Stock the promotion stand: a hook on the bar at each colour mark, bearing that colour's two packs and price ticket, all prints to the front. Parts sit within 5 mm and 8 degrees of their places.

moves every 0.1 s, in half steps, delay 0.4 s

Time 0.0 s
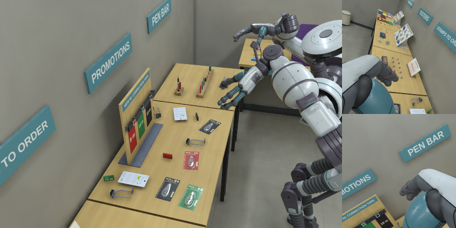C534 R595667662430547446436491576119t521486652i530630654m506630655e679705764 L548674541424558527522484596119t521514652i530370654m506370654e632679455

hold
R500496500 L500496500e507490498
R501484499e500488497 L501486499e520470500
R504470499e501474496 L504472499e528452500
R504458499501500501500e503464494 L504458499501500501500e528442500
R504446499e504454496 L504446499e523436500
R501446499e507450496 L501446499e517438500
R501456499e510458496 L500458497e511448497
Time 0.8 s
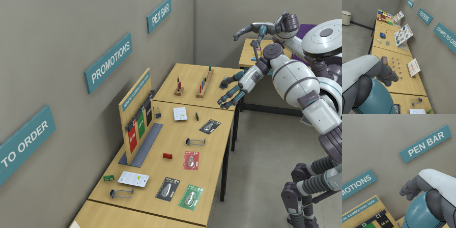C534 R595665662430547446436491576119t521486652i530630654m506630655e679703764 L548672541424558527522484596119t521514652i530370654m506370654e634676455

R500458500e511458497 L500458500e508450497
R500458500e513458496 L500458500501500501500e508450497
R501460499501500501500e513460496 L503460500e507452496
R501458499e515460495 L504460499e506452494
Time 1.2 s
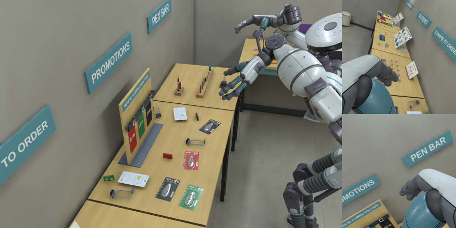C534 R595654661430547446436490576119t521486652i530630654m506630655e680694763 L548661541423558528522483596119t521514652i530370654m506370654e639663455

R501456499e517458494 L501458499e504448496
R501456499e520456494 L501458499e504446496
R501460499e521458493 L500460500e503448494
R501460501e524460493 L500460500e503448494
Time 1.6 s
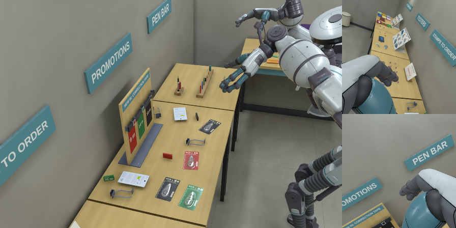C534 R596645661429547447436489576119t521486652i530630654m506630655e682685762 L549652541423557528522483596119t521514652i530370654m506370654e640652455

R501462501e524462493 L500462500e500448494
R499464501e525464491 L500462500e500446494
R497470503e530468490 L497466503e496444496
R494482506499500499500e535476489 L496478504499500499500e493444496
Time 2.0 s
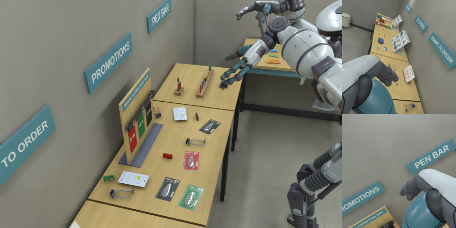C534 R596636661429546446435489576119t521486652i530630654m506630655e686676761 L549643540423557528522483596119t521514652i530370654m506370654e641641454

R492498506497500497500e525492491 L492494506e493458499
R492508506e508506497 L492504506499500499500e496480501
Le499496501
hold
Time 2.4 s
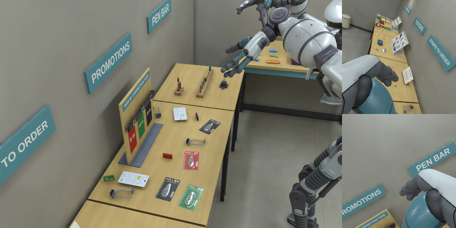C534 R596628661430547446435489576119t521486652i530630654m506630655e691668759 L549636541423557528522483596119t521514652i530370654m506370654e641629453

hold
hold
B500501501
B502504503
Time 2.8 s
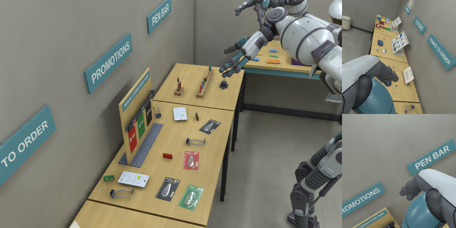C534 R594630662430547446435492576119t521486652i530630654m506630655e695668758 L547637542424559527522484596119t521514652i530370654m506370654e639623454

B504508506
B506513509
B507518512
B509522514
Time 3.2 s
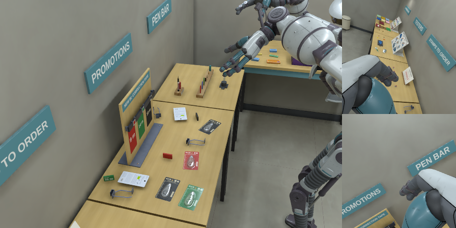C534 R595629662430547446435491576119t521486652i530630654m506630655e695668758 L548636541423558527522483596119t521514652i530370654m506370654e640623453

B510526517
B512529519
R499500499 B513532521
B514534523
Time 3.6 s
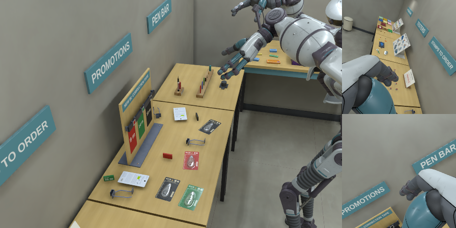C534 R587629655432547444433491574119t521486652i530630654m506630655e686668754 L544636533423558525519484597119t521514652i530370654m506370654e638623449

B514536525
B515538526
B515539526
B516539526
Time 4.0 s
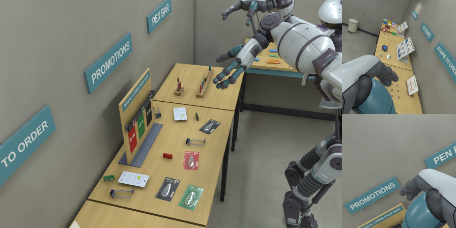C534 R573629640435547440429491570119t521486652i530630654m506630655e667668746 L536636516421558520513484598119t521514652i530370654m506370654e636623438

B515539526
B515538526
B515537525
B514535523
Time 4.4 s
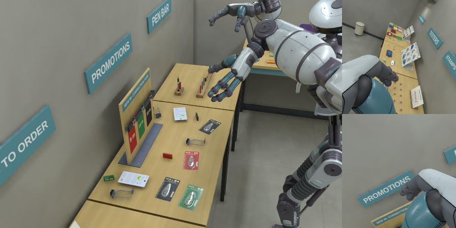C534 R555629620440547435424491564119t521486652i530630654m506630655e641668733 L528636493420558514506483598119t521514652i530370654m506370654e634623424

B513533521
B512529520
B511526518
B509523516
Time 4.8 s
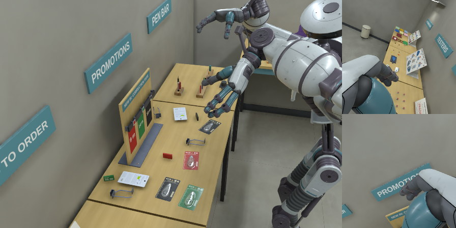C534 R539629599445547431419491558119t521486652i530630654m506630655e617668718 L522636471419558508498483599119t521514652i530370654m506370654e633623409

B508519512
B506514510
B504509507
B502505504
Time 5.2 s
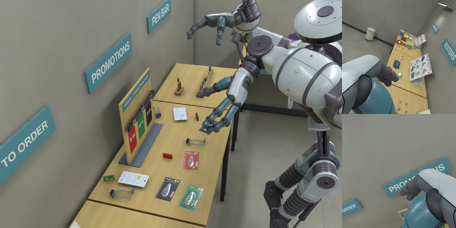C534 R528629582449547428416491554119t521486652i530630654m506630655e598668704 L519636453419558504493483598119t521514652i530370654m506370654e633623397

hold
hold
hold
hold
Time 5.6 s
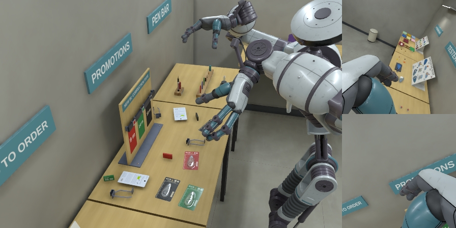C534 R524629573451547427415491551119t521486652i530630654m506630655e589668697 L517636444419558502490483598119t521514652i530370654m506370654e633623391

hold
hold
Li499500500m500508500
Li496500500m500539493
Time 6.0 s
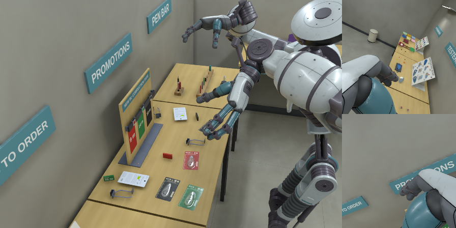C534 R524629574451547426415491551119t521486652i530630654m506630655e589668697 L518636445419558501490483598119t521514652i530370654m506370654e633623391

Li493500499m501566467
Li493500499m502560446
Lm505531454
Lm502509477
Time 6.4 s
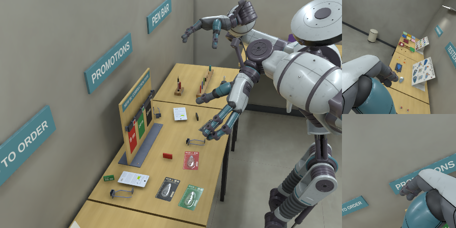C534 R524629574451547426415491551119t521486652i530630654m506630655e589668697 L518636445419558502490483598119t521514652i529370654m506376654e633623391

Lm500503491
Lm500501494
hold
R500500503499500499500t500501500i500499500m500499500 Lt500499500i500508502
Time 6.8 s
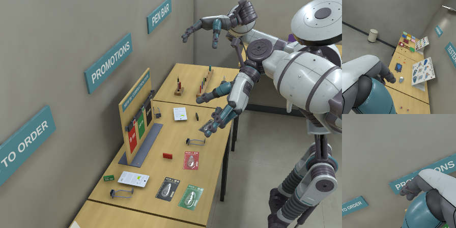C534 R524629574451547426415491551119t521486652i530630654m506630655e589668697 L518636445419558501490483598086t521514652i522371653m508444601e633623391

R503506523481506490500t500504501i500496501m500496500 L500506514517508500500t500496501i500511502e524500501
R508516549460516478500t500507501i500493501m500492500 L501512531540516499500t500493501i500513501e531528488
R513530573447522468500t500509501i500491501m500490500 L504518542557522499500t500491501i500511500e519568474
R517542583444526466500t500510500i500490500m500489500 L504526548564524497500t500490500i500510500
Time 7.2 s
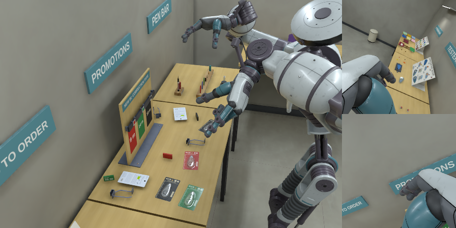C534 R524629574451547426415491551119t521486652i530629654m506630655e589668697 L518636445419558501490483598085t521514652i521371653m508446593e633623391

R516556587446528464500t500511500i500490500m500490500 L499536552564522495500t500489500
R516566590448532461500t500511500i500490500m500490500 L498542559564522492500t500489500i500506500
R514574595451534461500t500511500i500490500m500489500 L497546567563520486500t500489500i500505500
R517580597454536461500t500511500i500490500m500489500 L498550574562518482500t500495500i500504500
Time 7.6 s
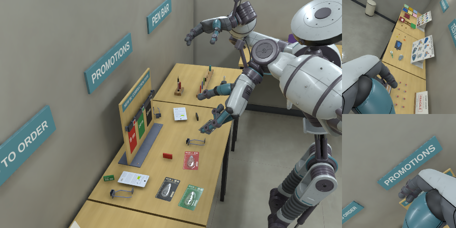C534 R526633585448532421422521559104t522496653i530620655m506621654e595675701 L518639453421554529502455589068t522505653i522388654m508446593e637630388

R519586593460536461500t500503500i500500499m500499500 L500556578563514478500t500495500
R517588589463538461500t500514499i500493499m500496499 L500558581563512475500t500495500i500506500m500500499
R516592585465538461500t499500500i500498500m500497500 L499562579560510472500t499500500i500501500m500500499
R514594580467538460500t500499500m500499500 L499566582559508468500t500499500i500499500m501500500
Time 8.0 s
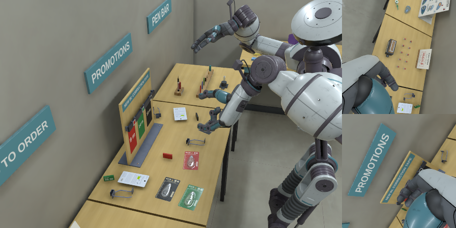C534 R529646604437518425448562559077t522509653i530606655m506607654e612687710 L518647467431538562509419558050t522491653i522395654m508446593e638646384

R514596578470538460500t500497500i500499500m500498500e578502517 L499568585557506464500m500500501
R513596576471540461500i500499500 L499568588556504462500t500499500
R513598573472540462500i500499500m500498500 L502570590553500459500
R513600571472540459500 L503572592550498457500
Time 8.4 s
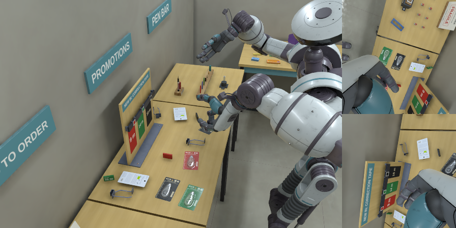C534 R532665624422518439484587546064t521517653i530601654m506602654e633694716 L518659486442517580495402517045t521488653i522399655m508446592e636652382

R511602569471540458500 L504574593549496452500
R510602568471542458500 L503576595547494451500
R510604565471544458500 L505576596543494450500
R508604564471546458500 L506576597537492447500
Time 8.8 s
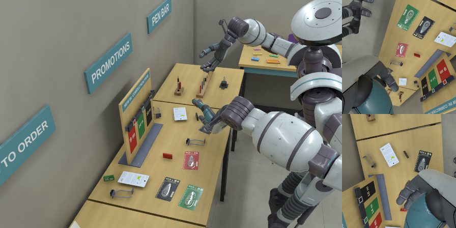C534 R535686640414529458520595525065t521516653i530600655m506600654e649695719 L518672505445498584468408477046t522487653i522397655m508446593e627657382

R507604562472546459500 L506576597533490446500
R507604562474544461500 L506578597529488444500
R507606562477544464500 L506578597523488444500
R507606559481544465500 L506578597520486444500
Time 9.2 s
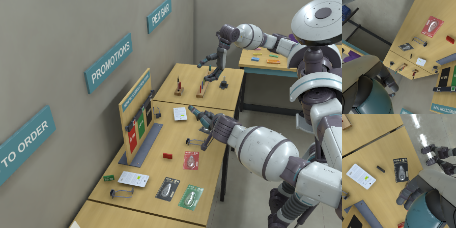C534 R537709655415548477551586492064t521516653i530600655m506600654e658696719 L519687525440491579441437449045t522487653i522397655m508446593e612662383

R505604555484544465500e496520496 L507578596516486446500
R502598552487544468500 L506578595513486446500
R504578542491534475500 L504578593510484449500
R503552528494522483500 L504580590505484452500e406562568
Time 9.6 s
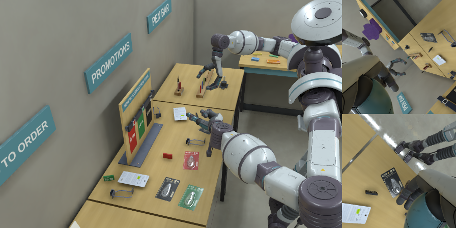C534 R539732669427567492564565458064t521516653i530600655m506600654e661699718 L519703546431502573429476434045t522487653i522397655m508446593e590672388

R503524514 L506580589498484453500e404548577
L504582588491486455500e402536587
R500502500500500500500 L504584588484486456500
R500500500 L503586586478486457500
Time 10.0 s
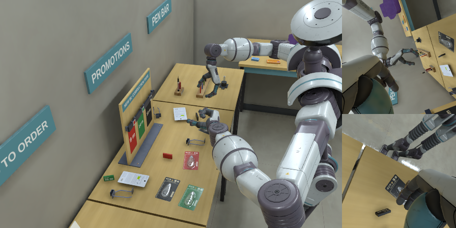C534 R540751680442581503561546436064t521516653i530600655m506600654e659704717 L519720565428523566435509425045t522487653i522397655m508446593e569686400

R500502500 L501588582472484459500
L499590579468486461500
L500592575464488462500
L500596569461488465500e415466643
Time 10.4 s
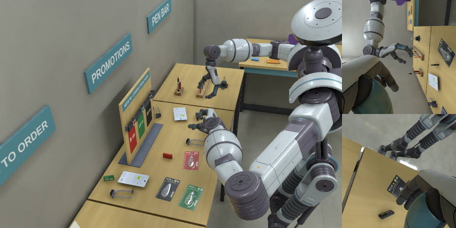C534 R540753681444582504560545434064t521516653i530600655m506600654e659705717 L520738583433551555449522417045t521487653i522397655m508446593e549694417

L500596555466490472500
L499594541473494479500
L500578525483498489500
L502556513
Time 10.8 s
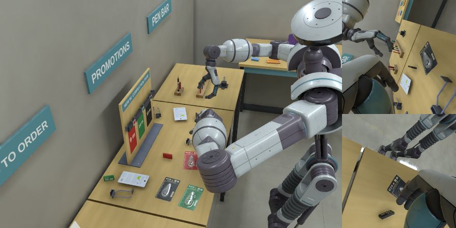C534 R540753681444583504560545434064t521516653i530600655m506600654e659705717 L520759599447578533463514408045t521487653i522397655m508446593e529693444

L503530503
hold
hold
hold
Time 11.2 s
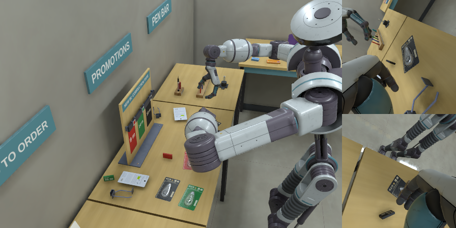C534 R540754681444582504560545434064t521516653i530600655m506600654e659705717 L520778607456588516468502405045t521487653i522397655m508446593e519692466

hold
hold
L497514500t500497500i500503500
L497528500t500495500i500505500
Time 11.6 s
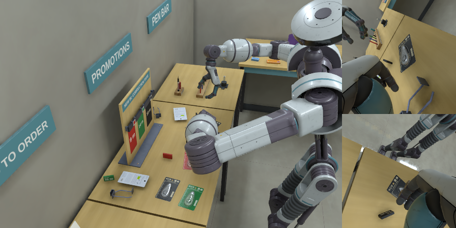C534 R541753681444582504560545434064t521516653i530600655m506600654e659705717 L520780607456588517468502405045t521487653i522397655m508446593e519695467

L499536501t500495500i500505500
L497534503t500495500i500505500
L499530501t500496500i500505500
L500524500t500496500i500505500
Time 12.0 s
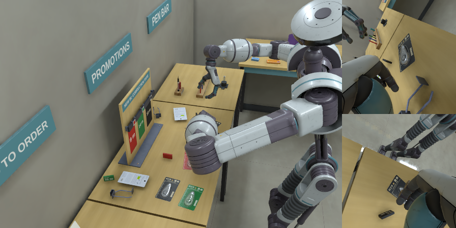C534 R541753681443582504560545434064t521516653i530600655m506600654e659705717 L520782607456588517468502405043t522486653i522399655m508446593e519696467

L500516500t500497500i500505500
L500508500t500496500i500505500
Lt500496500i500505500
L500502500t500496500i500505500
